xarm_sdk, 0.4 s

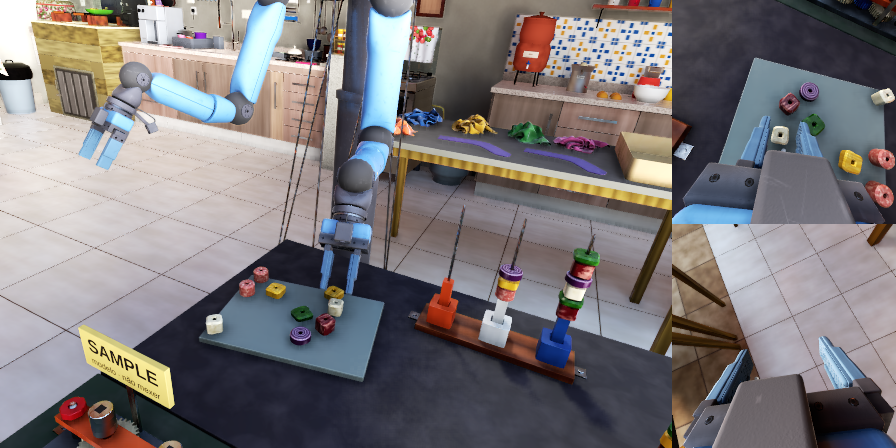R 651 -215 188, 58 0 -82, 0 -100 0, 94. L 500 456 76, 56 32 -77, 51 -86 0, 38. Base. Camera 1034 890 536, -69 -58 -43, -66 75 6
right.set_servo_cartesian([651.2, -215.2, 188.2, -179.7, -35.2, -0.2])
right.set_gripper_position(850)
left.set_servo_cartesian([500.4, 456.3, 76.4, 179.8, -40.1, 30.5])
left.set_gripper_position(347)
base.move(0.0, 0.0, 0.0)

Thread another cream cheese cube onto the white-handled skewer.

right.set_servo_cartesian([651.2, -215.1, 188.2, -179.7, -35.2, -0.2])
left.set_servo_cartesian([500.4, 456.7, 41.2, 179.8, -40.1, 30.5])
